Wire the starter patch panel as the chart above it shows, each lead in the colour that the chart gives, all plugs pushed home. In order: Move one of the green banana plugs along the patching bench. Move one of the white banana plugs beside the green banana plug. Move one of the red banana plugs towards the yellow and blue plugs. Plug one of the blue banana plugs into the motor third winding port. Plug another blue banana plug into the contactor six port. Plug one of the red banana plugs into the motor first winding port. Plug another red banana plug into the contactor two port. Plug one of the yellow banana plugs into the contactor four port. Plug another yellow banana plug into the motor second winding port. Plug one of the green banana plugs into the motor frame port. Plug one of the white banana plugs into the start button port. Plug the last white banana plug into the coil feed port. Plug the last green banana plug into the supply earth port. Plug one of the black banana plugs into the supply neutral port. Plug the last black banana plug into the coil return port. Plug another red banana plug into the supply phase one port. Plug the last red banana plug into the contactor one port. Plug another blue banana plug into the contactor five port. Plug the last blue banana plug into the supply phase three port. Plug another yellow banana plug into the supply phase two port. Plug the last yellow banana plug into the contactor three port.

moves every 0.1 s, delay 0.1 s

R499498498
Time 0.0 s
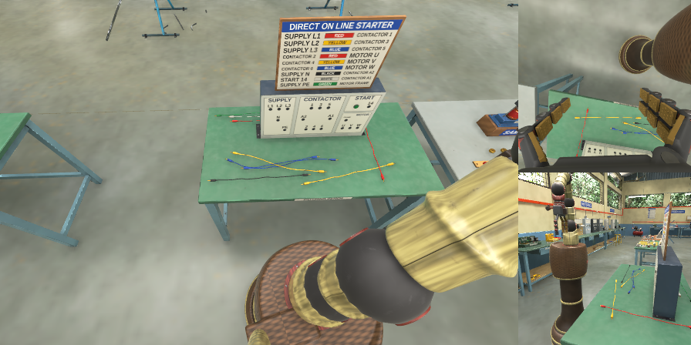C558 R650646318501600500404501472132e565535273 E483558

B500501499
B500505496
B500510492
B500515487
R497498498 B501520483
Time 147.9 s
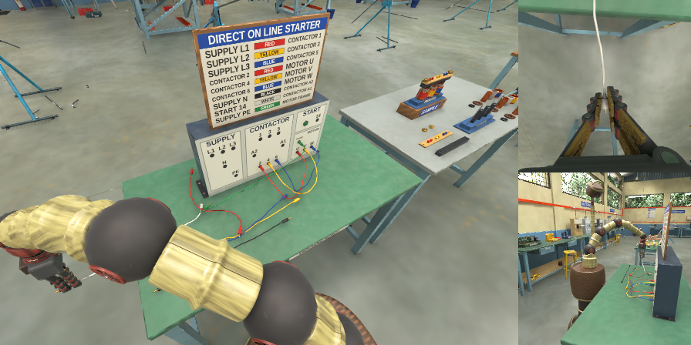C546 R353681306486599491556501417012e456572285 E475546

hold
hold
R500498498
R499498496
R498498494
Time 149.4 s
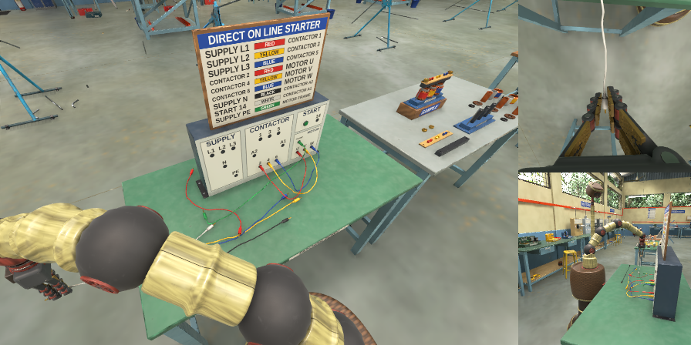C546 R348682300487599491556500417012e454574282 E475546

R498498495
R498498495
R498498495
R498498494
R498497494
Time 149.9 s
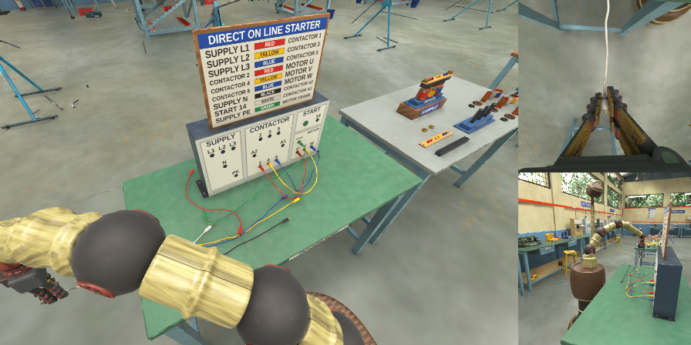C546 R347682298487599491556500417012e453575281 E475546

R498497494
R498498495
R498498495
R498498495
R498498494
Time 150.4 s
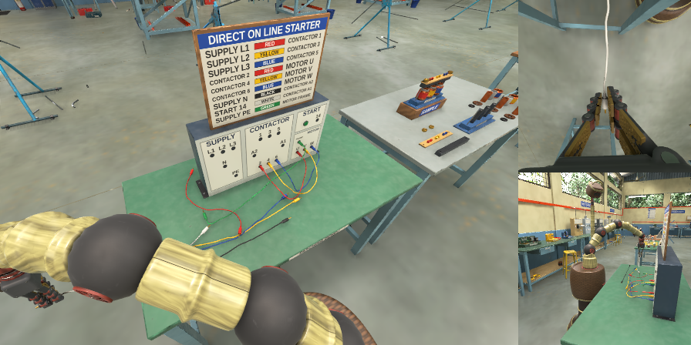C546 R345682295487599491556500417012e452576280 E475546

R498498494
R498498495
R497497495
R498498495
R498497495
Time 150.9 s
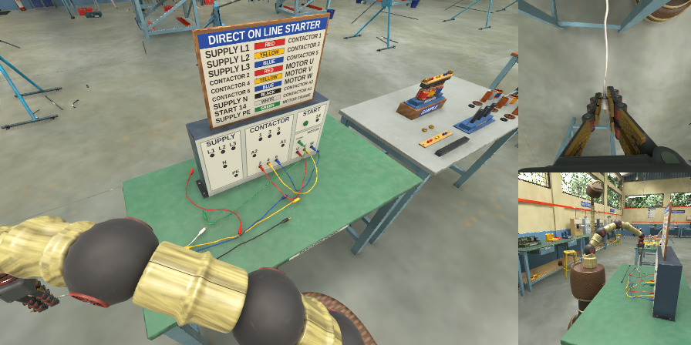C546 R343682293487599491556500417012e450577279 E475546

R498498495
R497498494
R498499494
R498498494
R498497495
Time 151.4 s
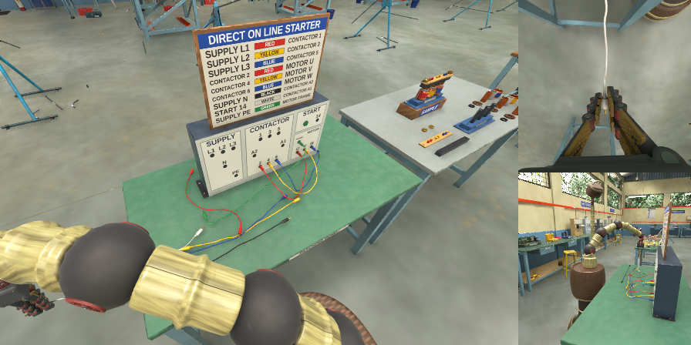C546 R341682290487599491556500417012e449578278 E475546

R498497495
R498498495
R498498495
R499498496
R501498498
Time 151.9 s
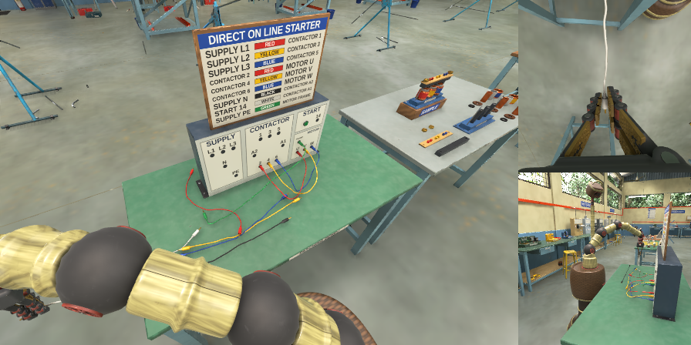C546 R339682288487599491556500417012e448579277 E475546

hold
hold
hold
R508488503500502500500
R515477507500503500500
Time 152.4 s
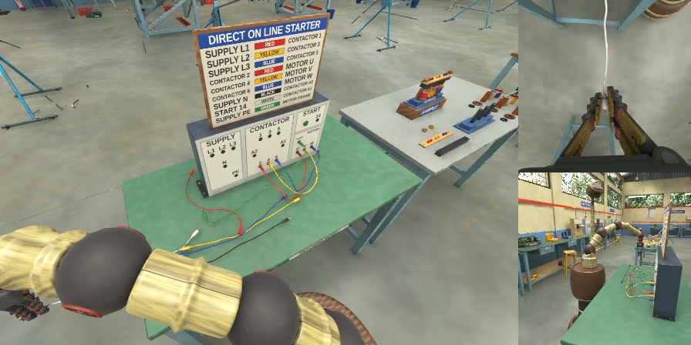C546 R340681289487599491555500417012e449578277 E475546

R526462513500505500500
R536454517500507500500
R542446521500509500500
R545442523500509499500
R546441524500509499500
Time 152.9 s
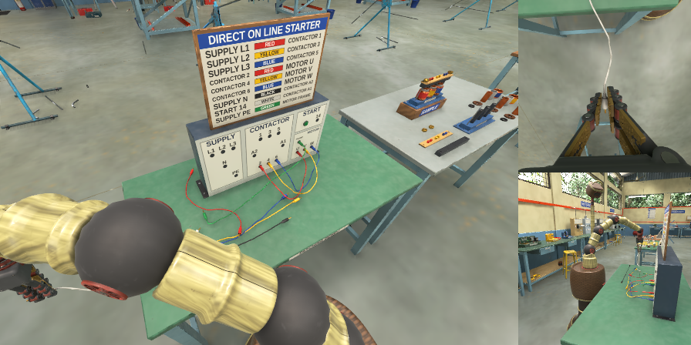C546 R357658298484598493544501410012e467559278 E475546

R546441524500510499500
R546441523500510499500
R546440524500510498500
R547441524500510498500
R547441524500510499500
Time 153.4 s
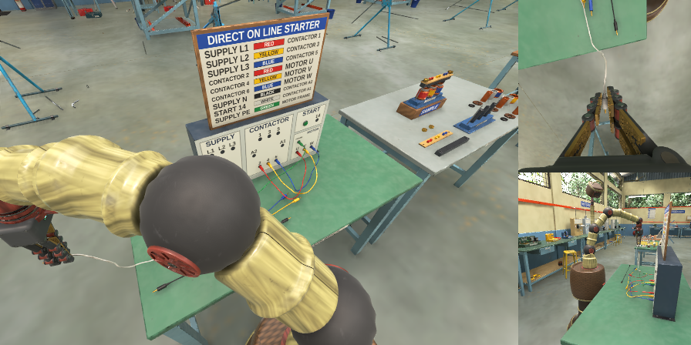C546 R379629310483598495528500404012e490544278 E475546

R546440524501510499500
R546439524501510499500
R546440525500510499500
R547441525500510499500
R550444525500510499500
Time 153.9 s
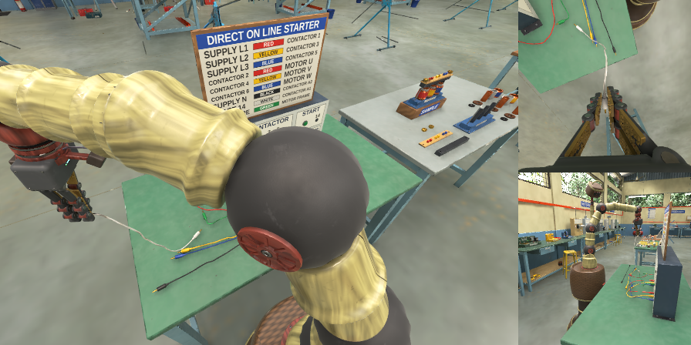C546 R402600322482598498511500401012e508536275 E475546

R552447526500510499500
R557453527500510499500
R562460528500511499500
R566469528500511499500
R569475529501511499500
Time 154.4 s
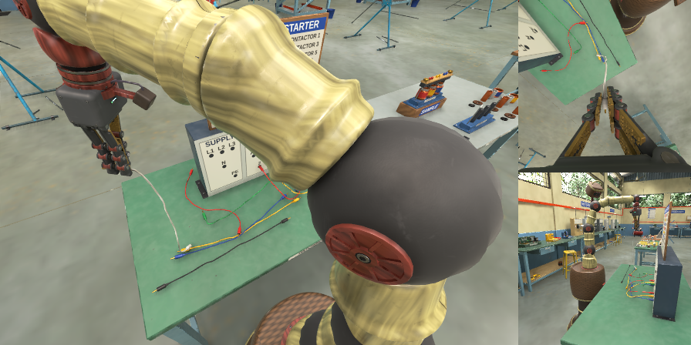C546 R431579336482598501493500400012e524532270 E475546

R571483529501510499500
R572489529501510499500
R573493528500510499500
R573494529500510498500
R572494531501510498500
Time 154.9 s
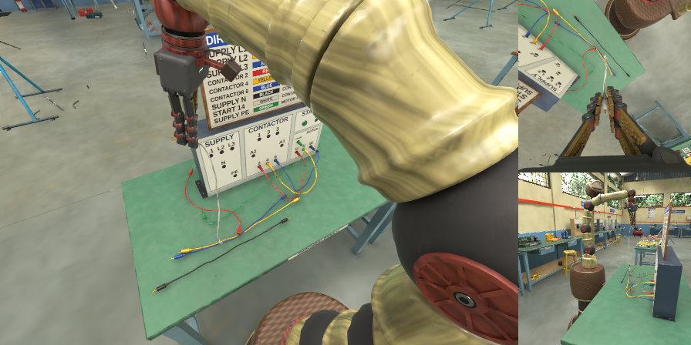C546 R466574350482598504476499403012e533531262 E475546

R571495533501510498500
R571496534501510499500
R570497537500510499500
R569498539500511498500
R568500541501510498500
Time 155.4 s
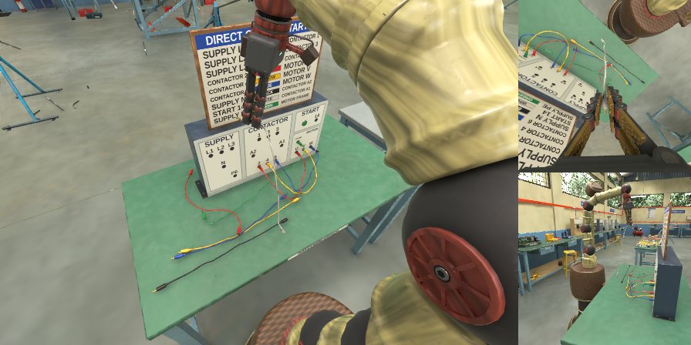C546 R500572368482598507459499409012e533531264 E475546

R567501543501510498500
R566501544501510499500
R565502545501510499500
R565504545501510499500
R564510544501511499500
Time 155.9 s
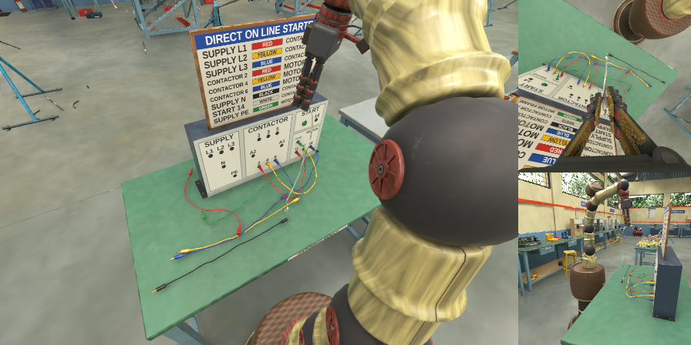C546 R533574389484598510444499417012e535533281 E475546

R562516543501511499500
R559525542501511499500
R556532542501511498500
R552541540501511498500
R547547538501510499500
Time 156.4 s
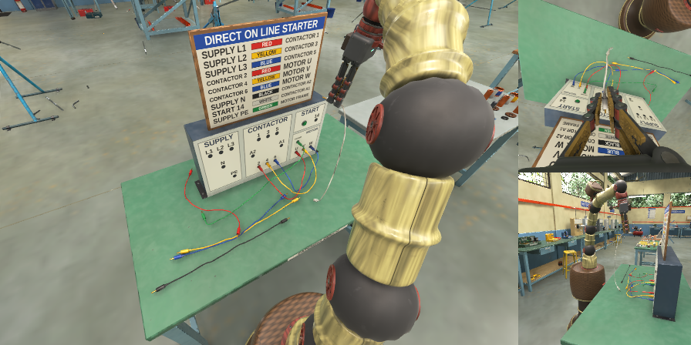C546 R562588410487598512430499429012e544540301 E475546

R542552536501510499500
R538555535501511499500
R531559536501511499500
R523561538501510499500
R511562541501510499500
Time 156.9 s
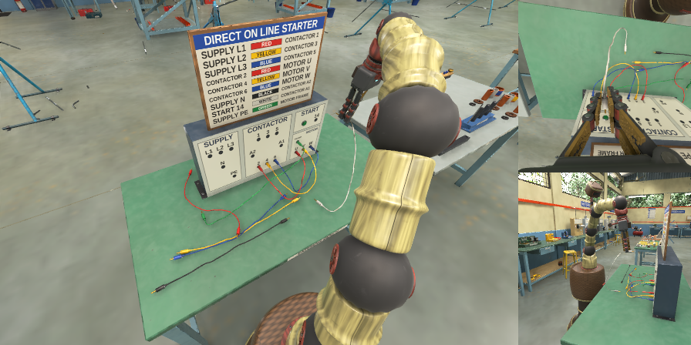C546 R580616428489598514418499442012e553551319 E475546

R499561543501510499500
R487552546502508499500
R481540546502505499500
R480525541
R483513533
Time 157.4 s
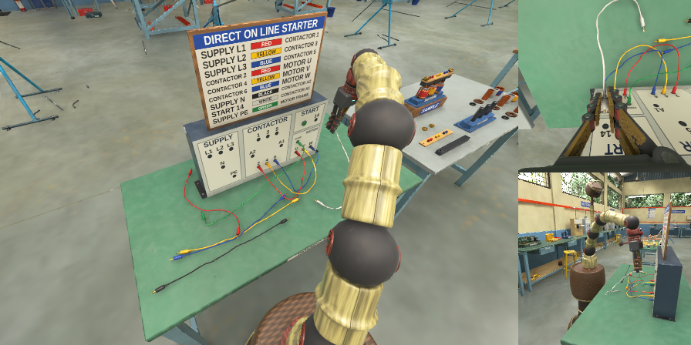C546 R575640450491598515412500452012e554566337 E475546

R488504523
R491501513
R494499507
R496499504
R498499502
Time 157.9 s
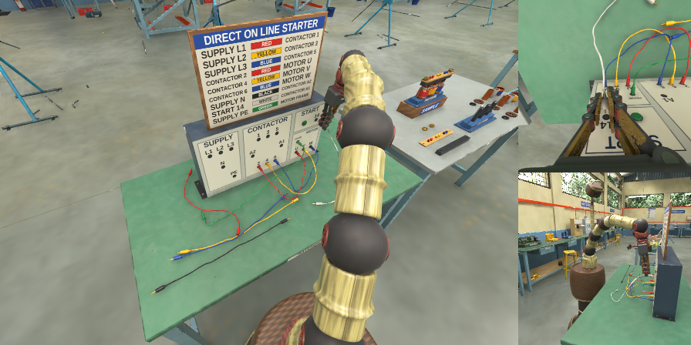C546 R571642458492598517412501452012e553572343 E475546

hold
hold
hold
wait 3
R498498497
hold
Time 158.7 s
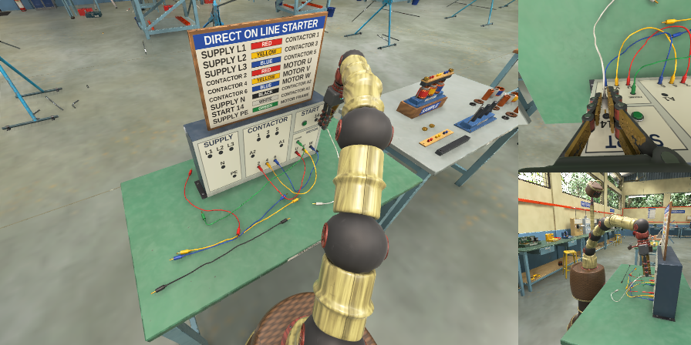C546 R571642458491598517412500452012e553573343 E475546

hold
R499498498
hold
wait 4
R498498498
R497498499
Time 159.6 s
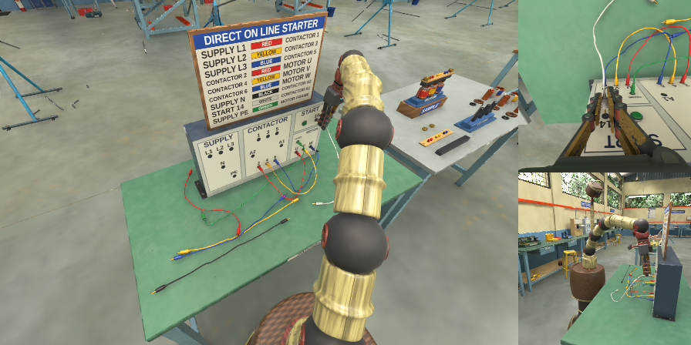C546 R570642458491598517412501452012e553572343 E475546

R496498501
R496498503
R496498503
R497498503
R496498505
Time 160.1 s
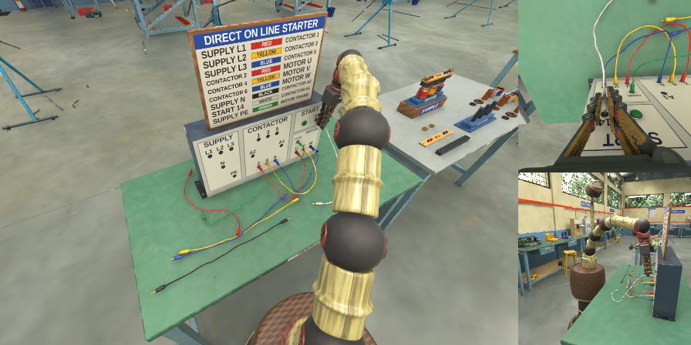C546 R569642460492598516412500452012e552574345 E475546

R495498507
R499499499501500500500
hold
hold
hold
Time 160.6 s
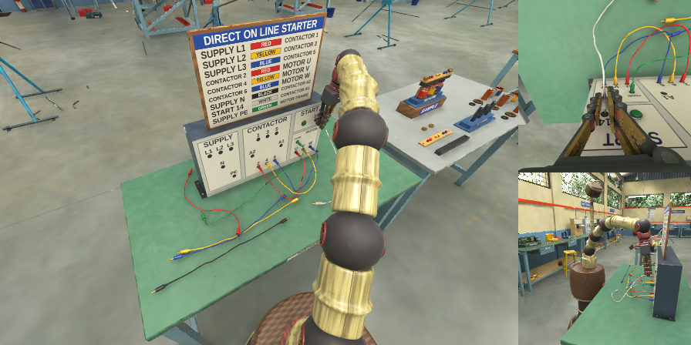C546 R569643460492598516412500452012e552575346 E475546

R499497499
hold
hold
R498496501501500501500
R497496503
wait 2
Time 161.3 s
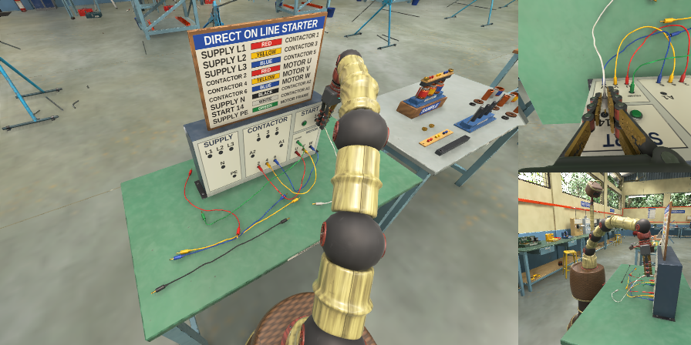C546 R569643460491598515413499451012e552576347 E475546

hold
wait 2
R498498501
R497498501
R497497500
R497496501
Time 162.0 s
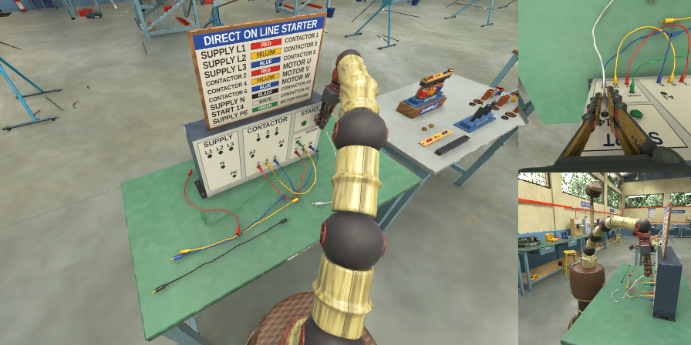C546 R569643461491598516412500452012e552575347 E475546

R498496501
R499496501
hold
R499497501
R500497501
R499498501
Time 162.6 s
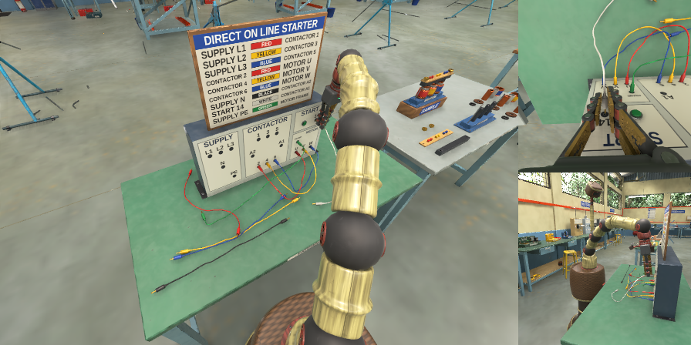C546 R569642460491598515413499451012e553575347 E475546

hold
R498499500
R497499499
R496499499
R496498499
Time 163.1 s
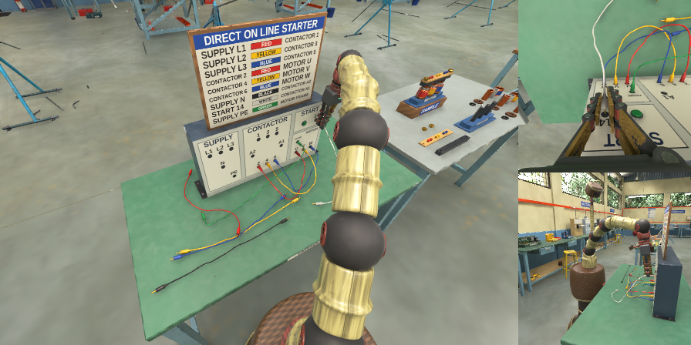C546 R569643460491598516412500452012e552575346 E475546

R496497499
R495496498
hold
R496495499
R498494500
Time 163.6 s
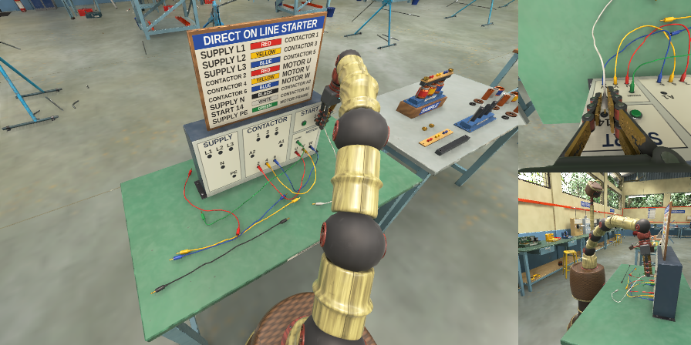C546 R568643460491598516412500452012e552574345 E475546

hold
R500495501
R501494502
R502495502
R501496502
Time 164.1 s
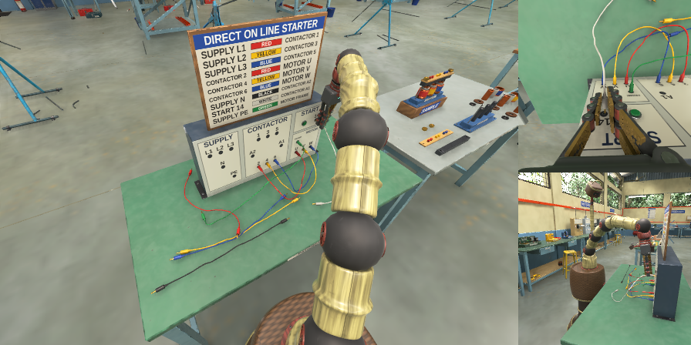C546 R569642460491598515413500452012e553575346 E475546

hold
R499497498501501499500
R499497499502501500500
R499497500
R499497501503500501500
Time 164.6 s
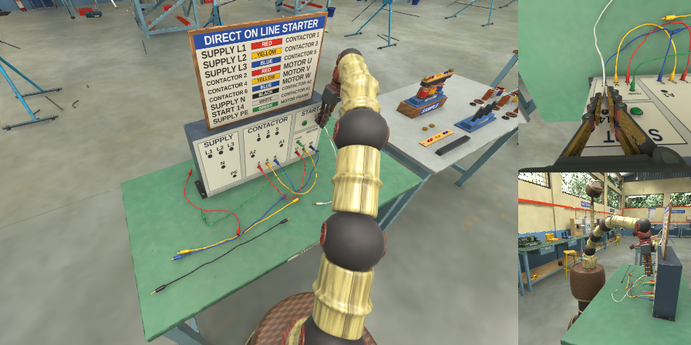C546 R569642461491598517412500452012e553575345 E475546

R498497501503501501500
R498497501503501501500
R497496502
R498497502502501500500
R498497501503501500500
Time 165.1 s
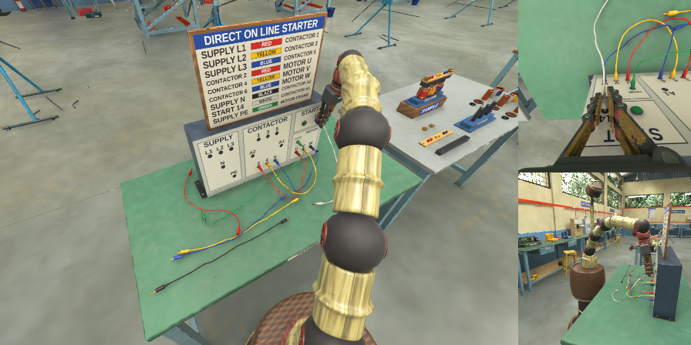C546 R568642462490598520412500453012e552574345 E475546

R498497500
R497497501502500501500
R497497502502500501500
R497498502503501501500
R497498503
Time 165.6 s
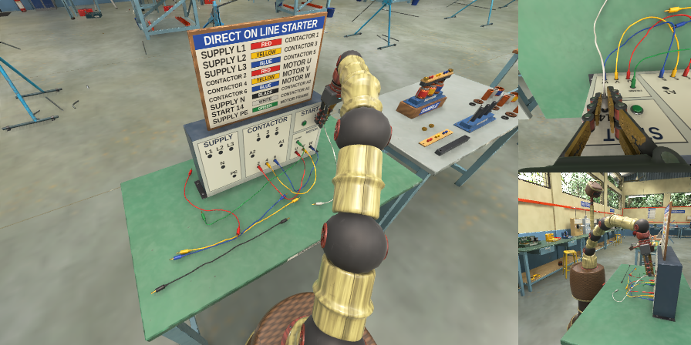C546 R568642462490597522412501453012e552572344 E475546

R496498503
R496497504502500501500
hold
R496498503503501501500
R497498502503501500500
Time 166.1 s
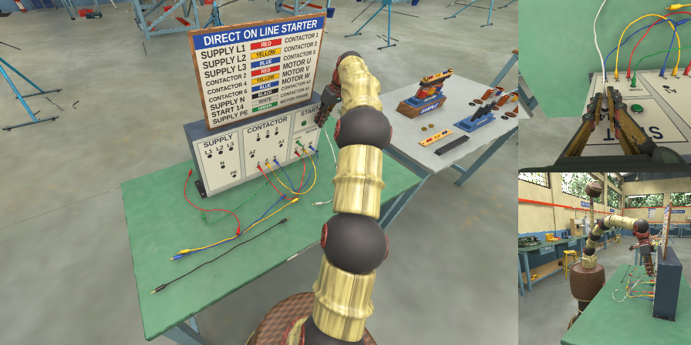C546 R568642463489597523411501454012e552572344 E475546

hold
R499498499500500500500
hold
hold
hold
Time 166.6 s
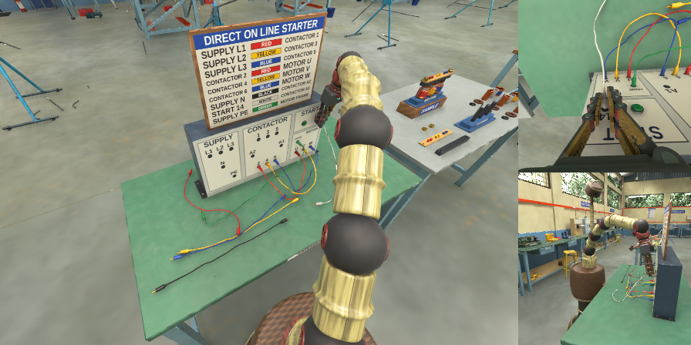C546 R568642463490597523411502454012e552572343 E475546

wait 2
R498498500
R497498502
R496498504
R495498505
R495498507
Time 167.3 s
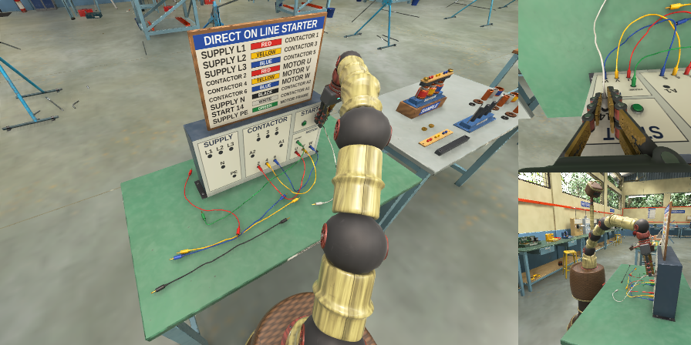C546 R567642463490597522411502454012e552573345 E475546

R494498508
R494498508
R494498508
R493498509
R493498510
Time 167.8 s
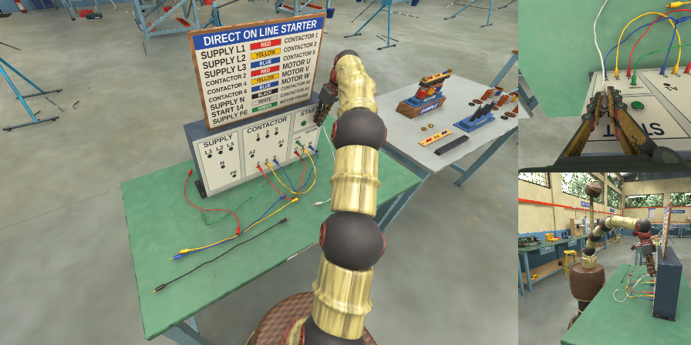C546 R566641466490597522411501454012e551576348 E475546

hold
hold
R496498504504501501514
R498499500504501501509
R499498499503500501500
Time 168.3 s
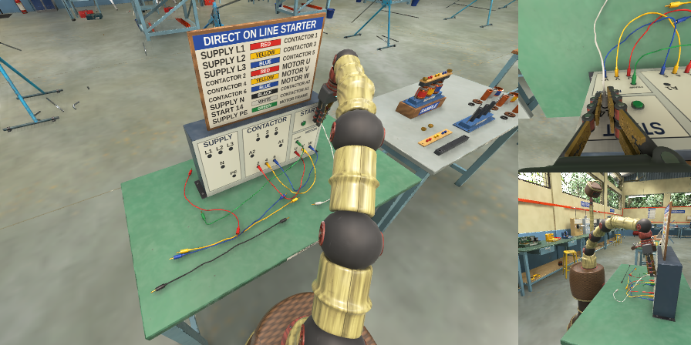C546 R566641465491597522411502454012e551575347 E475546

hold
R498498500
hold
hold
R502489491
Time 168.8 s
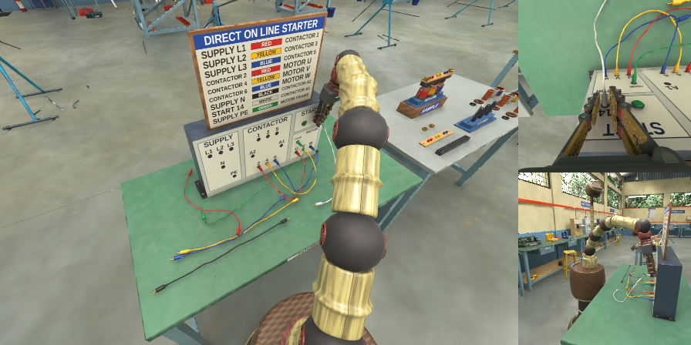C546 R567641465490597523411502454021e551574345 E475546

R506480483501499500500
R509473471501494500500
R509476462499488500500
R508482451498478500500
R506491442498470499521
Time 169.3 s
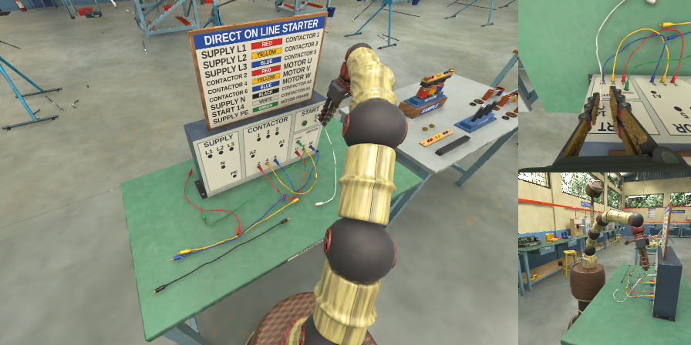C546 R571632450487597521420502440021e553562333 E475546

R502503438497464499500
R498514439497462498500
R493528444497462498500
R489538449497462498500
R487544452497463498500
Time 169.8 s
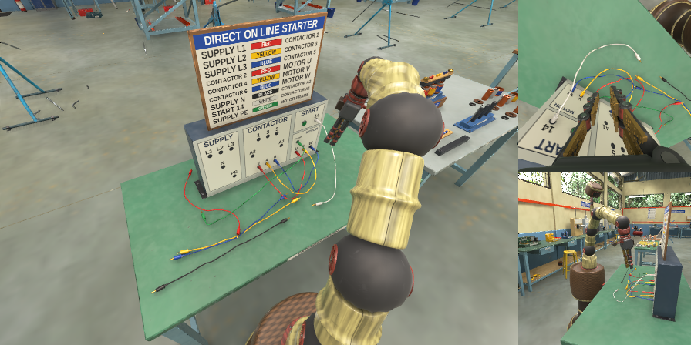C546 R569642422481598508472502404029e551552318 E475546

R486547455498465498500
R488549456499470498500
R489550457499475498500
R491549461499482499500
R493548465500489499500
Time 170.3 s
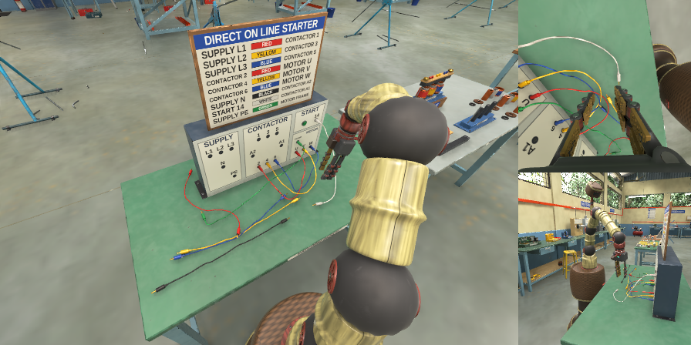C546 R563667401483598497521500402042e549551313 E475546

R496540472500495499500
R497530479
R498519487
R499513491500500500500
R499507494
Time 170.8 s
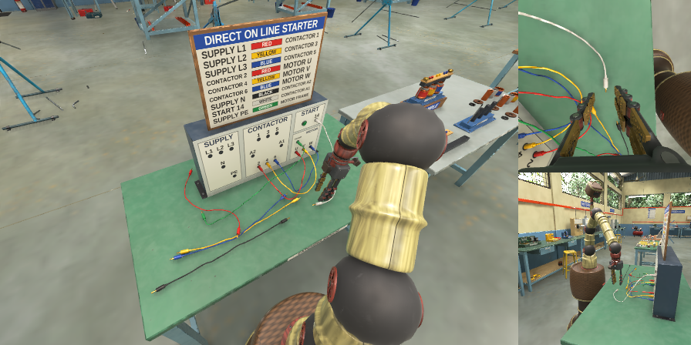C546 R562683392484599496525500403042e549553313 E475546

R499503495
R499500497
hold
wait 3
R500498500
hold
